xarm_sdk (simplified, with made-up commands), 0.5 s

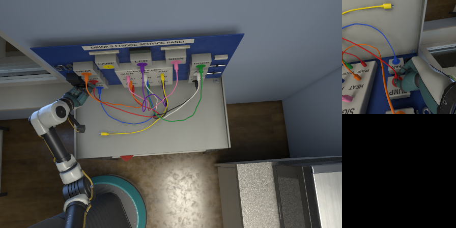R 552 -390 183, 47 -84 -26, 13 36 -92, 0, tips 17 38 124, 16 59 126, 7 45 62, -10 43 55, -22 42 51. Base. Camera 142 -557 1270, 16 -7 -98, -41 -91 0
arm.set_servo_cartesian([552.5, -390.4, 182.6, -105.7, 16.3, -155.3])
arm.set_gripper_position(0)
arm.move_thumb(17.0, 37.8, 123.7)
arm.move_index(15.6, 59.2, 125.8)
arm.move_middle(6.7, 45.0, 62.2)
arm.move_ring(-9.9, 43.5, 55.4)
arm.move_little(-21.9, 42.0, 50.5)
base.move(0.0, 0.0, 0.0)

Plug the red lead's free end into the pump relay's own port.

arm.set_servo_cartesian([559.0, -393.9, 186.2, -105.3, 16.6, -155.1])
arm.set_gripper_position(1)
arm.move_thumb(19.1, 62.7, 112.7)
arm.move_index(21.4, 31.1, 112.9)
arm.move_middle(6.7, 45.1, 62.2)
arm.move_ring(-10.0, 43.7, 55.3)
arm.move_little(-21.6, 42.1, 50.5)
base.move(0.1, 0.0, 0.0)
